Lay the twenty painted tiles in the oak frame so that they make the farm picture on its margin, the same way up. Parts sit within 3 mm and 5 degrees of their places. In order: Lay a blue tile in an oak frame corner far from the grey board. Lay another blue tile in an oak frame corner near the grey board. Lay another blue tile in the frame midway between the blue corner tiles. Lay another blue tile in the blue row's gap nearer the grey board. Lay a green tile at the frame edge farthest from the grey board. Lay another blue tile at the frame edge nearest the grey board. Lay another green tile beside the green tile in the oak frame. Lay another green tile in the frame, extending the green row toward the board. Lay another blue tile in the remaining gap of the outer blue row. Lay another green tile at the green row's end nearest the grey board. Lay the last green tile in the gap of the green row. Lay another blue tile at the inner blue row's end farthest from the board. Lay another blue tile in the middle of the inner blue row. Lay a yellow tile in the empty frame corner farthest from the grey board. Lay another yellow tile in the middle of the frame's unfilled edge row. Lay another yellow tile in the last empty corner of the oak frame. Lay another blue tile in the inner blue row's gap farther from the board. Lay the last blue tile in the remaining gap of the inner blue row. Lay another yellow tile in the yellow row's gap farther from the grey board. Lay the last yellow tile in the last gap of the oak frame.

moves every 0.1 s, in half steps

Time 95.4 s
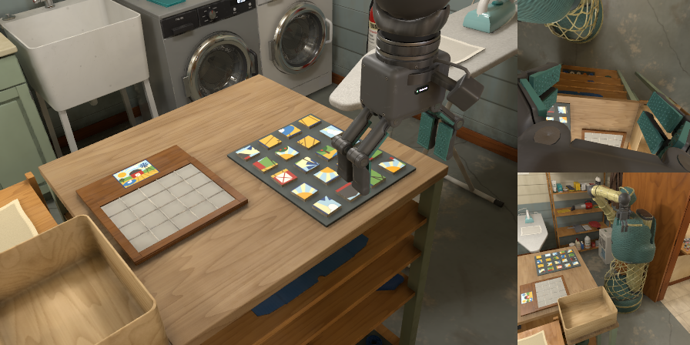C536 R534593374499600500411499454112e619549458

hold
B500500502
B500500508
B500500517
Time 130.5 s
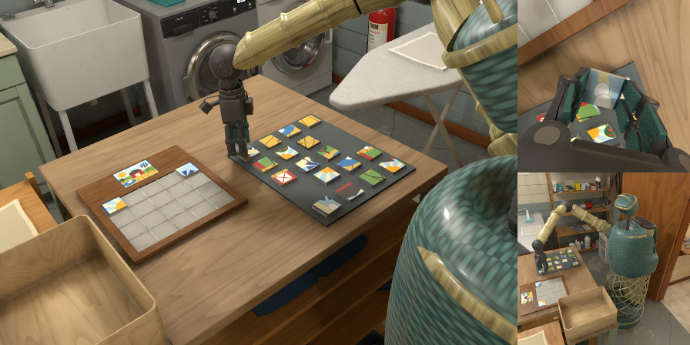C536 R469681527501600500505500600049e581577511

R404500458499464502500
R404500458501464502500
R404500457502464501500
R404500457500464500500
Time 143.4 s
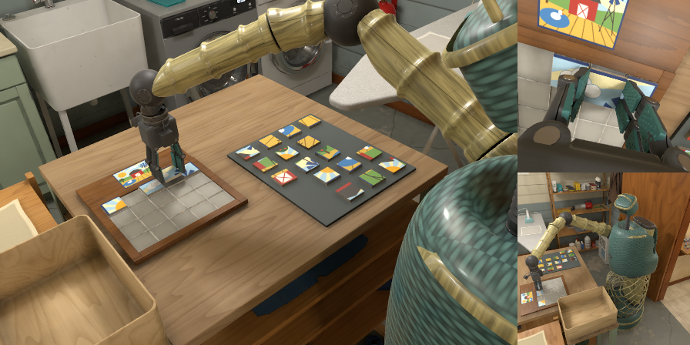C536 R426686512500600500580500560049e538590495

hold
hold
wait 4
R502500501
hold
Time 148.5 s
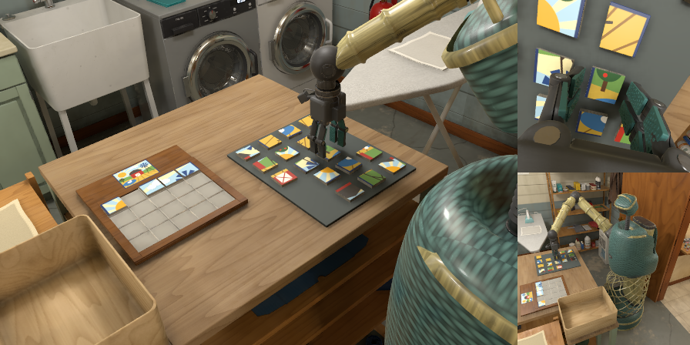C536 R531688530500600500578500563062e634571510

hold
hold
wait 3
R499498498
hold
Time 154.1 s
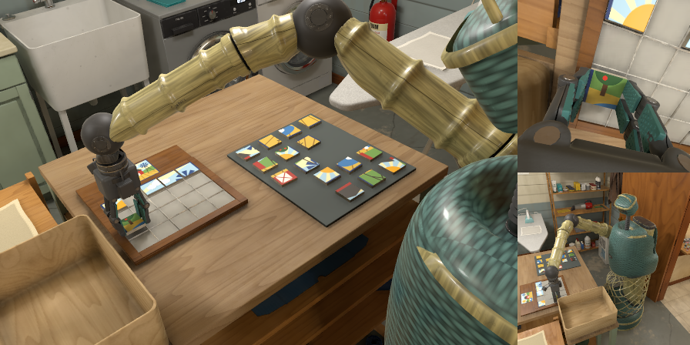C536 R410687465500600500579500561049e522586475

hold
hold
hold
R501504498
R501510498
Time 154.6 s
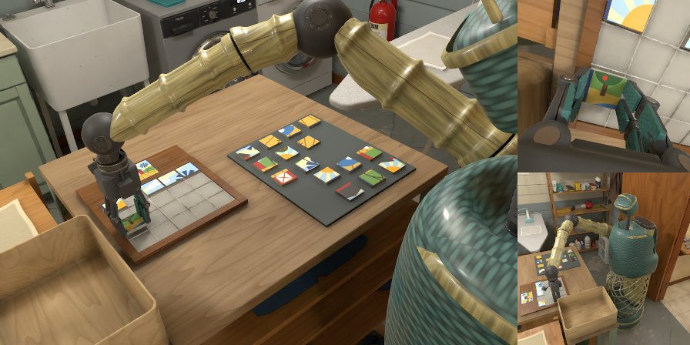C536 R410687466500600500579500561049e522586475

R498512499
R498512499
R501510498
R501506498
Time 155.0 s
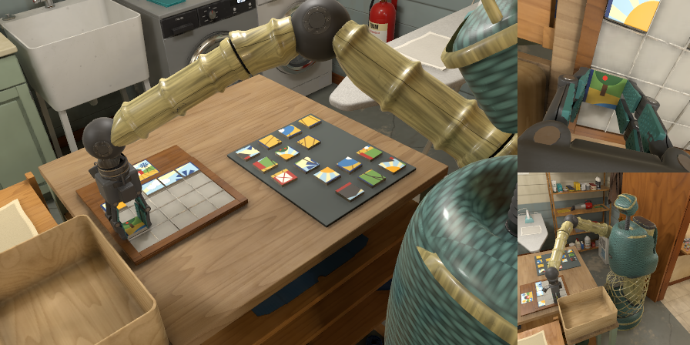C536 R410690465500600500579500561049e521588475

hold
R500502500
hold
hold
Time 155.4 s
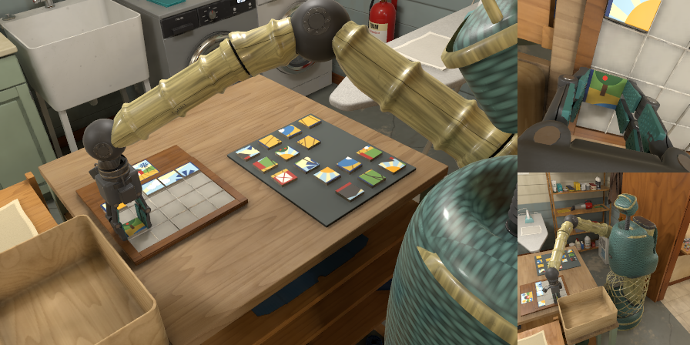C536 R410690465500600500579500561049e521588475

R500500500500500500512
hold
hold
hold
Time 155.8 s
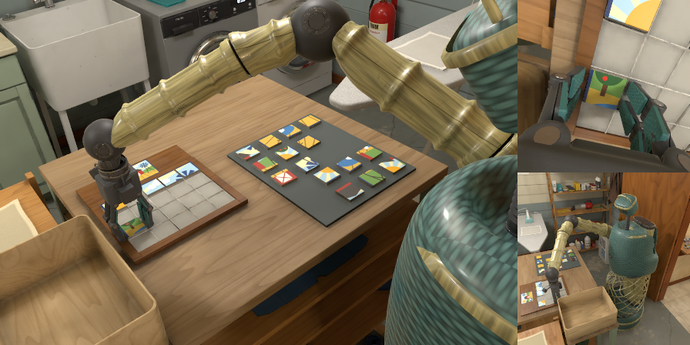C536 R410690465500600500579500561062e521588475

R500496500e498492491
R506484502500494500500e505486495
R515470506500484500500e518484509
R533468515500468500500e534482528
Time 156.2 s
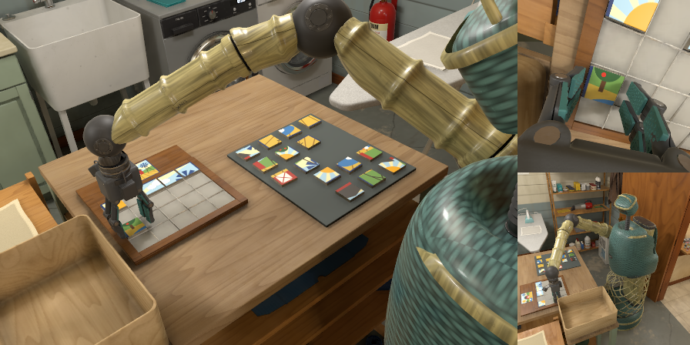C536 R411687466500600500575500566062e523586475

R551472527500454500500
R569480534500438500500
R586488543501426498500
R591494544499424498500
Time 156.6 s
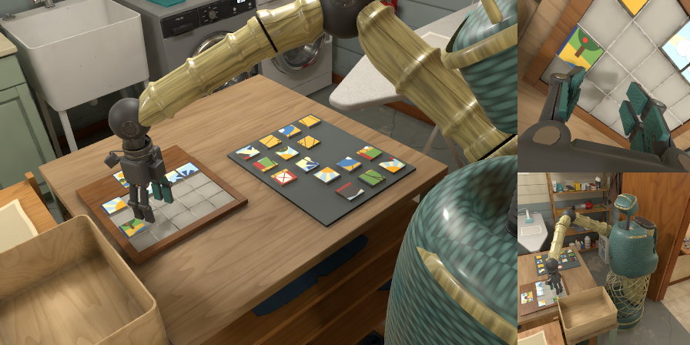C536 R426683473500600501539500592062e537582488

R593498547498424499500
R593500547500424500500e589504568
R593500547501424498500e589506562
R591498544499424498500e589514560
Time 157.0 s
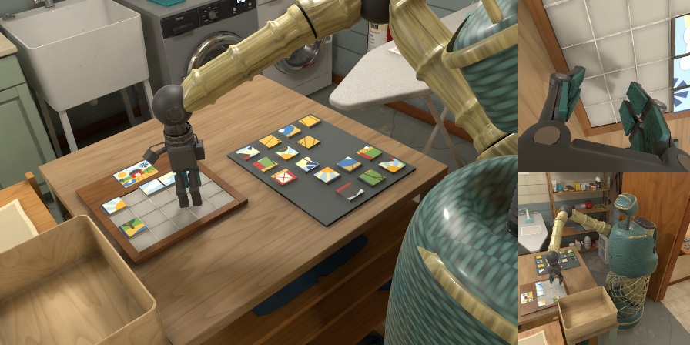C536 R446682483499600500482499598062e557582503

R591500544499422498500
R593502547501422498500
R593500547501424498500
R591500544499424498500
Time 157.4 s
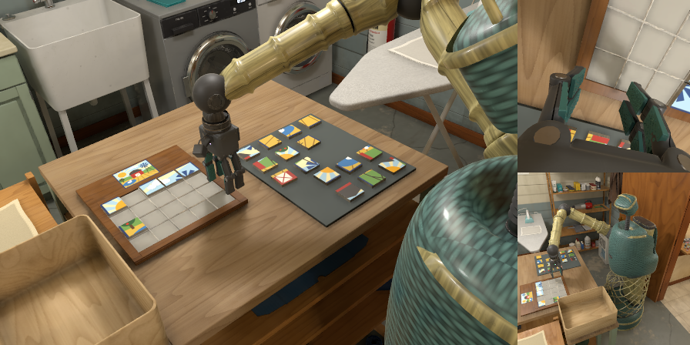C536 R467682494499600500430499571062e579587516

R591500544499422498500
R593500547501422498500
R591498546501424498500
R591500544501424498500
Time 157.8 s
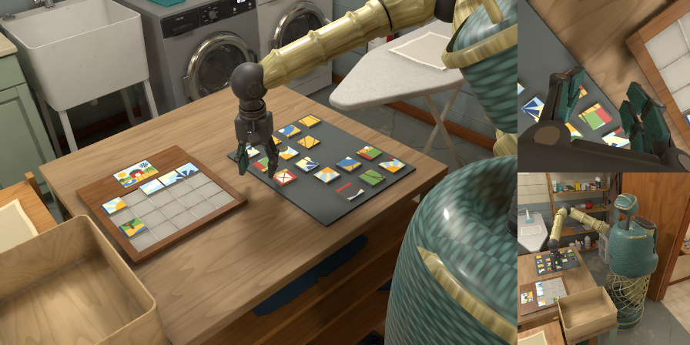C536 R487682504499600500402499520062e601594524

R591502544499424498500
R593508547499422498500
R587516545501424498500
R573520535500436500500
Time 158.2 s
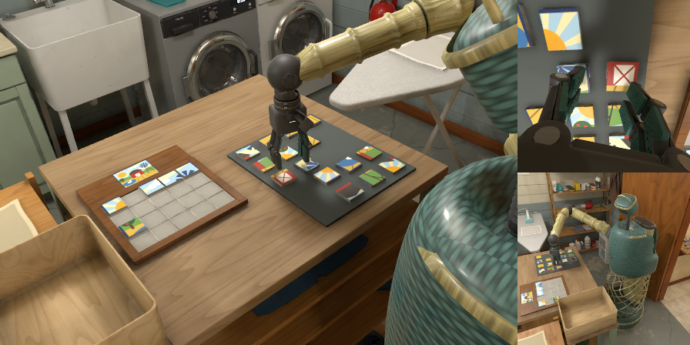C536 R507684514499600500407500462062e624602528

R555520526501450498500
R531516515501470498500
R512510508501486498500
hold
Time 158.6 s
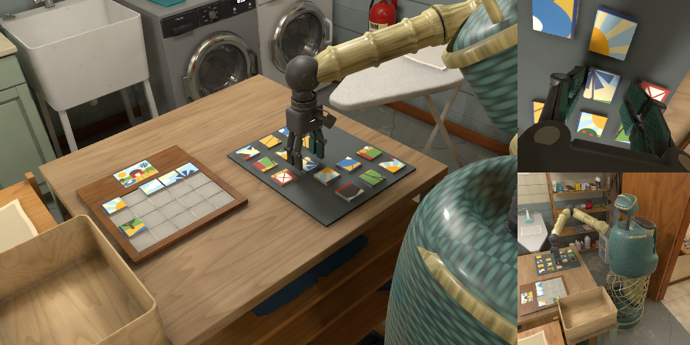C536 R516688518500600500420500440062e633607529

R500500500
hold
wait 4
R499498498
hold
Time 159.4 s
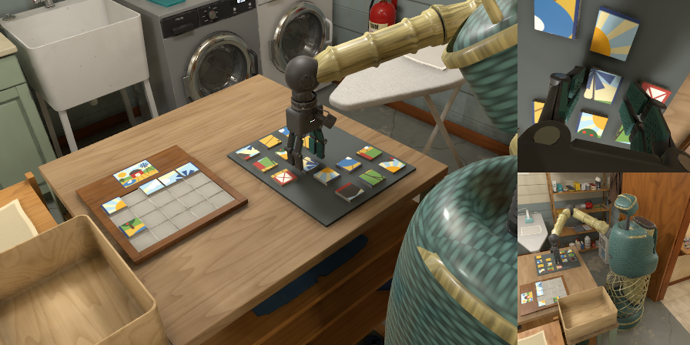C536 R516688518500600500420500440062e633607528

hold
hold
R499510502
R499520504
R499520502
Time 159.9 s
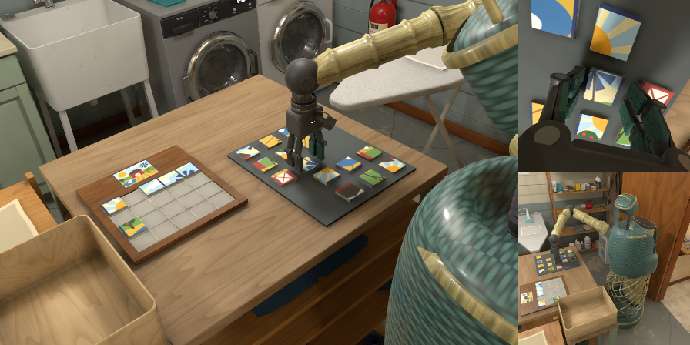C536 R516690518500600500420500440062e632607529

R500514500
hold
R499502498500502500485
hold
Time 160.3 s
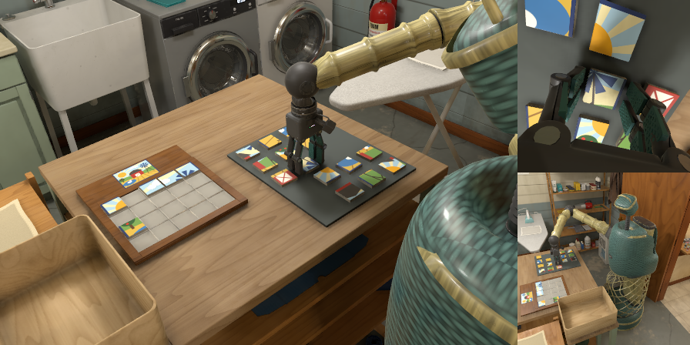C536 R516692518500600500420500440056e632608529

hold
hold
R500496500
R496478499500506500496
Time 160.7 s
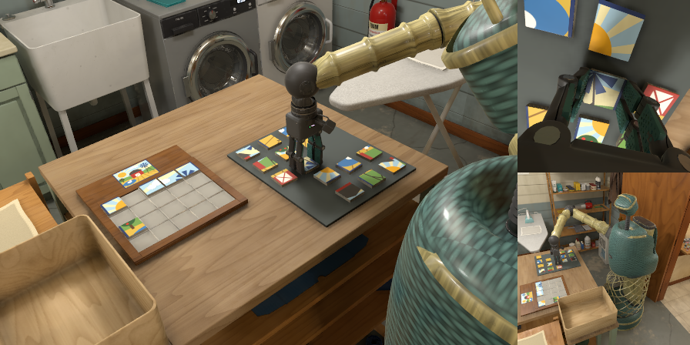C536 R516691518500600500419500441049e632608529

R490462497500514500500
R478458496500532500500
R464462496500548500500
R450472494500562500500
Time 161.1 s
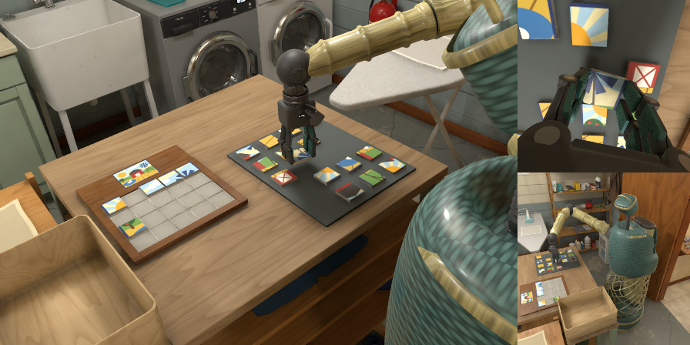C536 R510683518500600500406500466049e628603528

R442484492500572500500
R438492491502576501500
R438498491502576501500
R438498491500576500500
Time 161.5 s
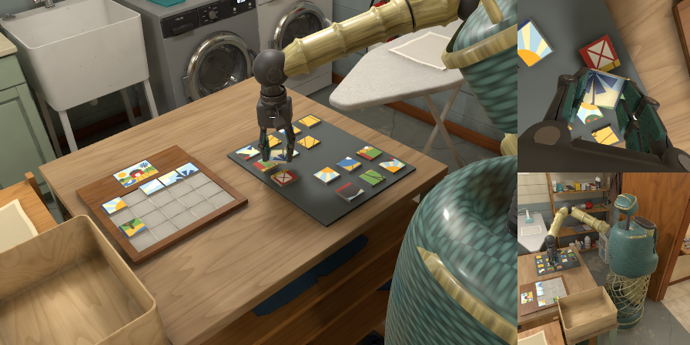C536 R496682516501600500403501523049e614596526

R440498492499576502500
R438500491501576502500
R438500491502578501500
R438500491500578500500
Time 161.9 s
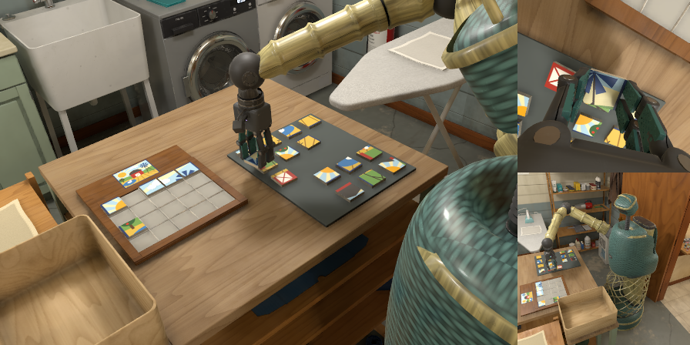C536 R482682514501600500433501574049e599590522

R438500491500576500500
R440498492502576501500
R440498492502576501500
R438498491501576502500
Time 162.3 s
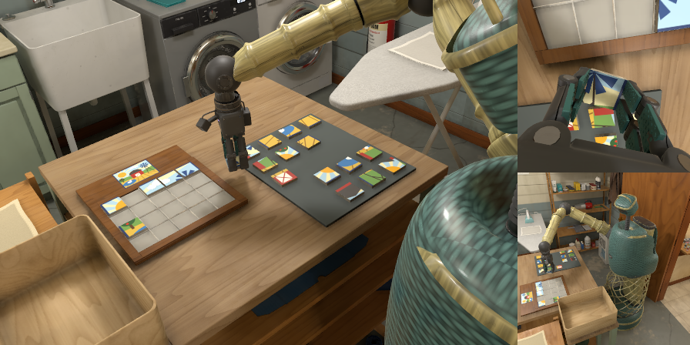C536 R469682512501600500485500599049e584586517

R438498491501576502500
R440500492502576501500
R438500491500578500500
R438506491500576500500
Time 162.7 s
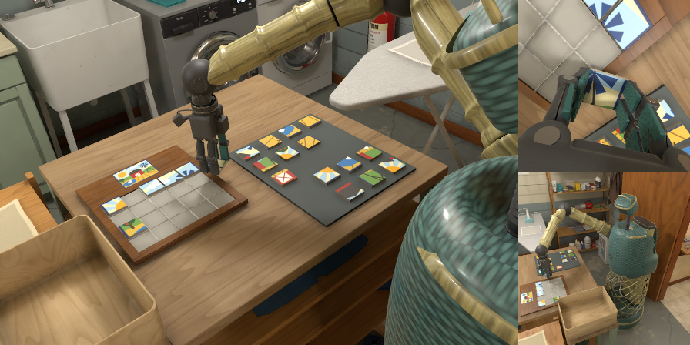C536 R455682510501600499543500590049e569583510

R440514492502574501500
R450520494502564501500
R464518494501550502500
R480514497501530502500
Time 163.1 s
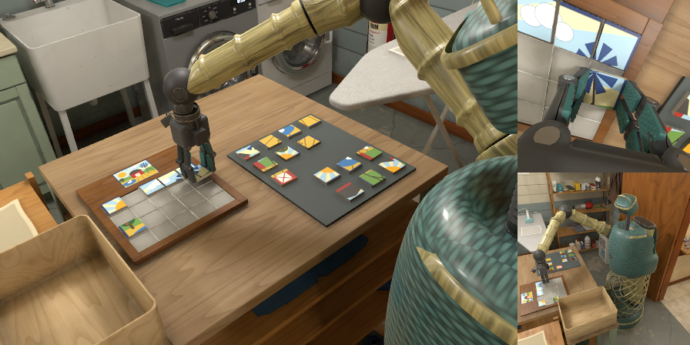C536 R445686509500600500577500564049e557582503

R490508499500514500500
R496504499500504500500
hold
hold
